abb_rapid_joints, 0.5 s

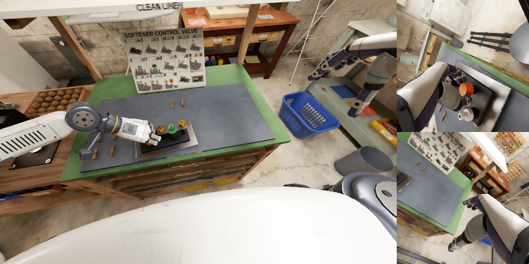R joints 73 110 -23 139 -68 87 -141, 290 -346 1195, 0 0 -100, 100 0 0, 96, tips 15 -12 123, 21 106 124, 4 106 125, -13 107 122, -28 104 102. L joints 76 63 -90 123 102 -48 -67, 417 132 922, 31 -13 -94, 37 93 0, 37, tips 15 -20 124, 23 -73 125, 7 -73 125, -10 -40 65, -21 -39 59. Torso joints 690. Base. Head -11 57. Camera 119 -14 1388, 53 -10 -84, -19 -98 0
T_ROB_R: MoveAbsJ [72.5,110.2,-22.7,139.4,-68.5,86.8,-141.2], vmax, fine, tool0;
T_ROB_R: g_MoveTo 96.0;
T_ROB_R: Set_thumb [15.0,-12.0,123.1];
T_ROB_R: Set_index [21.1,105.6,124.2];
T_ROB_R: Set_middle [4.0,106.3,125.3];
T_ROB_R: Set_ring [-12.5,106.7,121.6];
T_ROB_R: Set_little [-28.1,104.4,102.2];
T_ROB_L: MoveAbsJ [76.4,62.7,-89.8,123.5,101.5,-47.7,-67.2], vmax, fine, tool0;
T_ROB_L: g_MoveTo 37.4;
T_ROB_L: Set_thumb [15.1,-20.5,124.1];
T_ROB_L: Set_index [23.3,-72.9,125.3];
T_ROB_L: Set_middle [6.6,-72.8,125.0];
T_ROB_L: Set_ring [-9.7,-39.6,65.0];
T_ROB_L: Set_little [-21.4,-38.8,59.2];
Set_torso [690.2];
Set_base [0.0,0.0,0.0];
Set_head [-11.0,57.0];

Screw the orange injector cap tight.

T_ROB_R: MoveAbsJ [72.6,110.3,-22.8,139.4,-68.4,86.7,-141.3], vmax, fine, tool0;
T_ROB_L: MoveAbsJ [76.3,62.8,-89.7,123.4,101.9,-47.9,-68.0], vmax, fine, tool0;
T_ROB_L: g_MoveTo 25.9;
T_ROB_L: Set_thumb [15.2,-27.0,124.2];
T_ROB_L: Set_index [23.3,-65.8,125.3];
T_ROB_L: Set_middle [6.6,-67.0,125.0];
T_ROB_L: Set_ring [-9.8,-40.4,65.9];
T_ROB_L: Set_little [-20.8,-38.8,58.4];
Set_base [0.0,-0.1,0.0];
Set_head [-10.9,56.9];
